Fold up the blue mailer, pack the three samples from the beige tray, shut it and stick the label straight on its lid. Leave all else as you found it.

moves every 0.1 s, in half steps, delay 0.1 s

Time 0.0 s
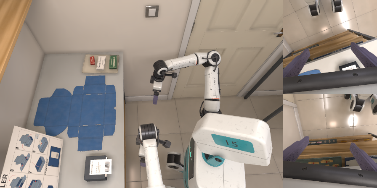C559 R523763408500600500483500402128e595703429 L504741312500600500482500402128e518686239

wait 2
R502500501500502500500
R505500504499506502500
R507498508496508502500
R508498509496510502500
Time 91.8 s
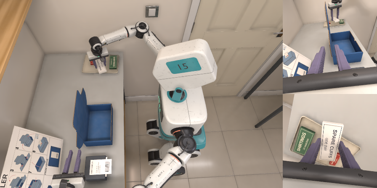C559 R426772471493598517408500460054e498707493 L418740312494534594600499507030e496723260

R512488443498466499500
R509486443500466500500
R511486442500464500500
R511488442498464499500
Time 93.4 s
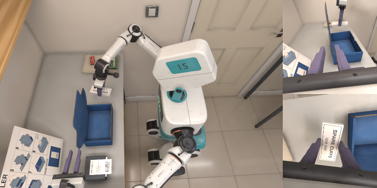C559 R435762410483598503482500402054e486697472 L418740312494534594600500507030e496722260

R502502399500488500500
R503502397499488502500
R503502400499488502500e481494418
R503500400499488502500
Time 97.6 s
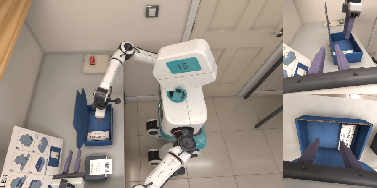C559 R440763368482598499498499400062e477696440 L418740312494534594600499507030e496723260

R514500604500512497500
R516502605500512497500
R516502605501512498500
R514500604501510498500e539504583
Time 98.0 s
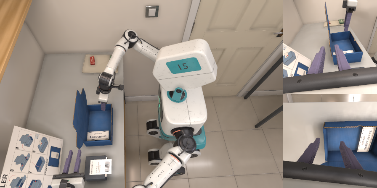C559 R443763394483598500488498401062e484696467 L418740312494534594600499507030e496723260

R514498604501510498500e544506579
R515498602501512498500e547514576
R513500602500514497500e547518569
R511502601500516497500
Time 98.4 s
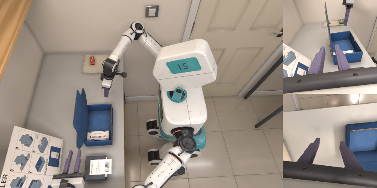C559 R446762414483599501481498402062e492697480 L418740312494534594600499507030e496723260

R509504594501524498500
R504506585501532498500
R498506573500536497500
R496508566500538497500
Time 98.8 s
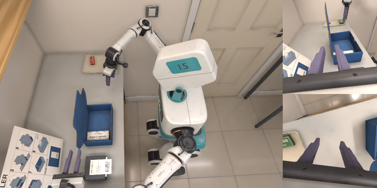C559 R448763435485599503464497407062e502703494 L418740312494534594600500507030e496722260

R496508563500538497500e523508519
R498508563500536497500
R498506563500536497500
R498508563500536497500
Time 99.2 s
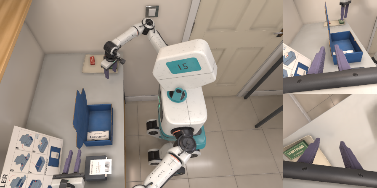C559 R447765450488599506439498421062e508706499 L418740312494534594600499507030e496723260

R498508563500536500500
R497508562500536500500
R497506564500536497500
R497508564500536497500
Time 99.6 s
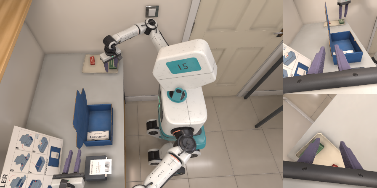C559 R446766464491599508419498441062e512709502 L418740312494534594600500507030e496723260

R497508562498536499500e515506510
R498508563498536499500e518502509
R498506563500536500500e512506507
R498508563501536498500
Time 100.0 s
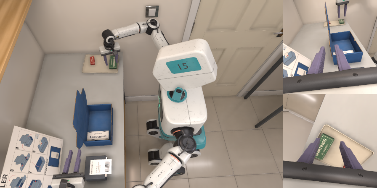C559 R446768478495600508406499466062e516711505 L418740312494534594600500507030e496722260

R497508562500536497500
R498508557498534499500
R500504536500520500500
hold
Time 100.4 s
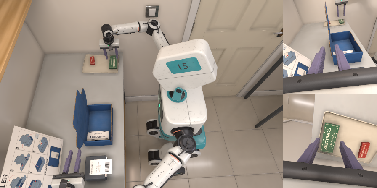C559 R445770491499600508400500493062e517713506 L418740312494534594600499507030e496722260

hold
hold
R500530500500500500507
R499558502
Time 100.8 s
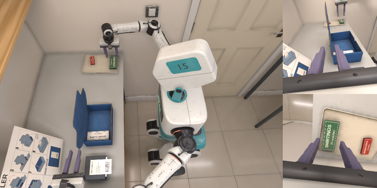C559 R445770493499600508400500495062e518713506 L418740312494534594600499507030e496722260

R499560502
R500546500
R500538500
R500534500
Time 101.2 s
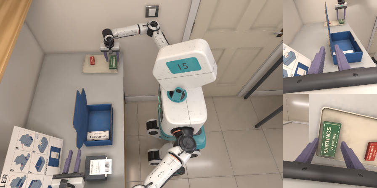C559 R445781493500600508400500496069e518717507 L418740312494534594600499507030e496722260

R500520500
hold
hold
R500500500500500500479
